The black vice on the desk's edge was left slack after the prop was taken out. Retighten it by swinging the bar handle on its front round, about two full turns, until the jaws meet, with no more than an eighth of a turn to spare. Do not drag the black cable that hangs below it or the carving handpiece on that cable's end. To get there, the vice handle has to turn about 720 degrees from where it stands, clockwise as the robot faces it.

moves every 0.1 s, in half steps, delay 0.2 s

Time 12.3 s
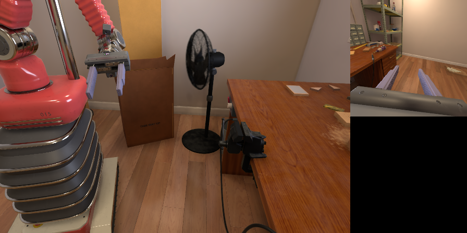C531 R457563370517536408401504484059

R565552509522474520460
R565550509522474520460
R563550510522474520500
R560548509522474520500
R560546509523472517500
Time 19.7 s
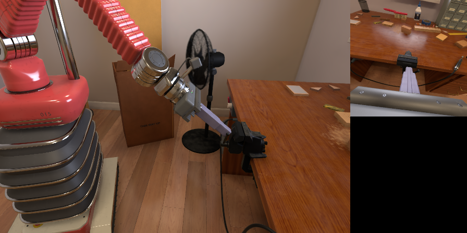C531 R539589360576564491488500401000

R497570467
R501574491
R504572518
R505566539
R508550561
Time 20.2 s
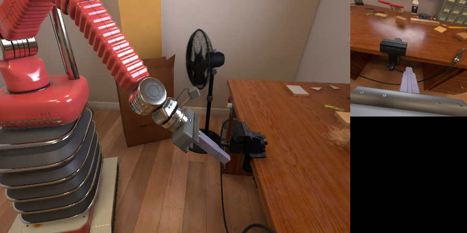C531 R539605353576564491488500401000

R511530573
R513502578
R510480577
R509458569
R508446552
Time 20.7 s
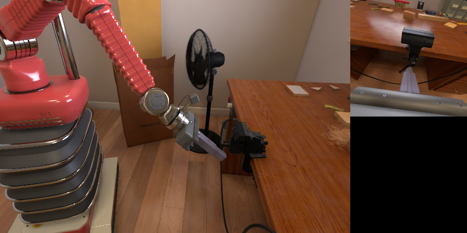C531 R541612372576564490487500401000

R507440532
R506442517
R506448504
R506454498
R504460492
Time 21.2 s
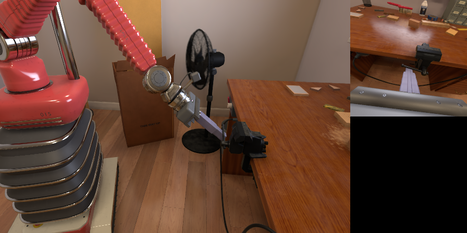C531 R542600379576565490487500401000

R500466489
R501470485
R499476485
R499478485
hold
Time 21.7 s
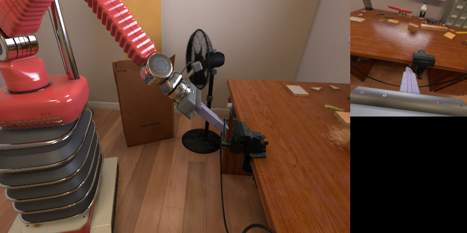C531 R542594378576565491488500401000

hold
hold
R497486497
R495490504
R484482508
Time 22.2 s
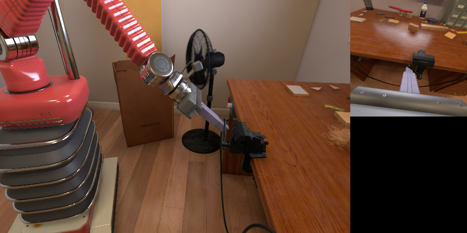C531 R542594378575565492489500401000

R469472509499502498540
R450460509500500500540
R438448509500500500540
R433442509500500500540
R434444510500500500540
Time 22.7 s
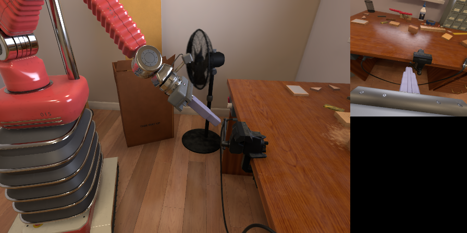C531 R534587380576564491488500401000

R441452508501500502540
R454460508501500502540
R468474505501500502540
R480484505500500500540
R492492501500500500540
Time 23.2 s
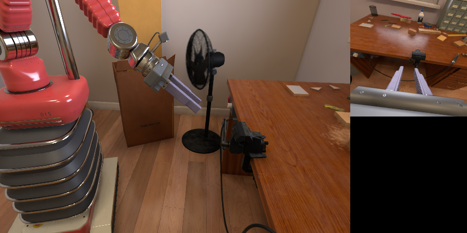C531 R519574382576564490487500401042

R498496501500500500540
R500498500500500500540
R501498502500500500540
R500498500500500500540
R500498500500500500537
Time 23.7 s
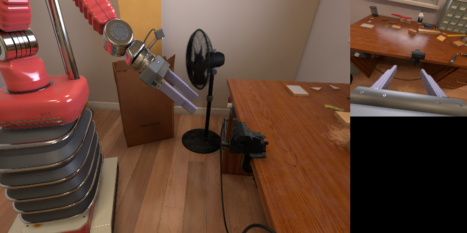C531 R517573382576564490487500401087

hold
hold
hold
hold
hold
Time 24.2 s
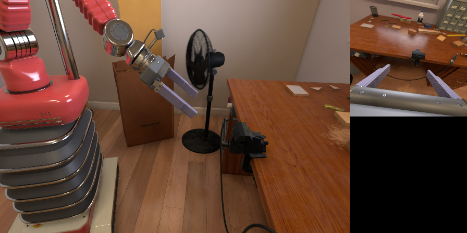C531 R517573382576564490487500401128

hold
hold
hold
hold
hold
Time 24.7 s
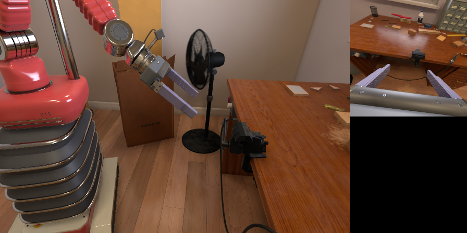C531 R517573382576564490487500401128

hold
hold
hold
hold
hold
